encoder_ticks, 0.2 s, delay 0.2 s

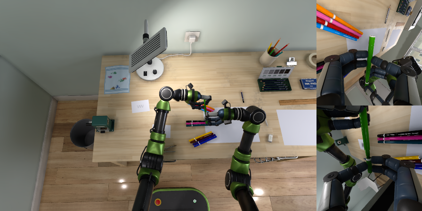R joints 14 27 99 96 -98 133, 578 -122 126, -2 77 -64, -13 -63 -76, 5, tips 0 -11 128, 12 11 130, -12 11 130. L joints -14 46 65 86 -81 118, 668 -142 116, -13 -75 -65, 5 -66 75, 4, tips 0 12 128, 12 -10 130, -12 -10 130. Torso joints 358. Camera 296 117 1076, 36 0 -93, -3 -100 -1
2202,2359,3174,3139,938,3565,5,0,-11,128,12,11,130,-12,11,130,1893,2569,2783,3026,1121,3388,4,0,12,128,12,-10,130,-12,-10,130,358

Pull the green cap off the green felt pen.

2208,2326,3235,3146,936,3594,0,0,0,121,12,3,125,-12,1,125,1893,2570,2783,3026,1121,3388,0,0,2,123,12,0,125,-12,0,124,358
